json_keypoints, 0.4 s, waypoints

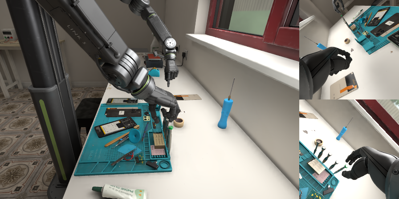R 394 -401 911, 9 6 -99, 98 17 10, 26, tips 12 20 105, 20 59 106, 5 59 106, -8 34 55, -18 33 50. L 484 53 851, -6 0 -100, -13 99 1, 0, tips 28 -65 79, 24 -89 104, 5 -33 54, -8 -32 49, -18 -31 46. Base. Camera 324 -808 1180, 6 89 -45, 100 -6 2
{"right": {"points": [383.2, -408.2, 1030.1, 371.6, -404.8, 908.5, 416.9, -396.8, 913.2], "thumb": [12.2, 20.2, 105.0], "index": [20.1, 59.1, 105.7], "middle": [5.3, 59.1, 105.6], "ring": [-8.0, 33.6, 55.2], "little": [-17.8, 32.6, 49.7]}, "left": {"points": [490.7, 52.5, 970.4, 482.7, 62.8, 850.7, 485.2, 43.0, 850.5], "thumb": [27.7, -65.2, 79.1], "index": [23.6, -89.1, 104.2], "middle": [4.6, -33.4, 53.7], "ring": [-7.9, -31.7, 49.4], "little": [-18.2, -31.3, 46.2]}, "base": [0.0, 0.0, 0.000]}

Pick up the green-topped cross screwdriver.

{"right": {"points": [407.6, -410.7, 972.9, 392.6, -407.5, 851.6, 438.0, -399.5, 855.1], "thumb": [11.5, 20.1, 105.0], "index": [20.8, 58.9, 104.8], "middle": [5.3, 59.0, 105.7], "ring": [-8.1, 33.6, 54.7], "little": [-17.3, 32.9, 49.5]}, "left": {"points": [490.8, 52.4, 970.2, 482.7, 62.8, 850.5, 485.2, 43.0, 850.3], "thumb": [27.7, -65.3, 78.9], "index": [24.0, -92.3, 102.3], "middle": [4.6, -33.4, 53.6], "ring": [-7.9, -31.8, 49.3], "little": [-18.1, -31.3, 46.1]}, "base": [-0.1, -0.1, 0.000]}
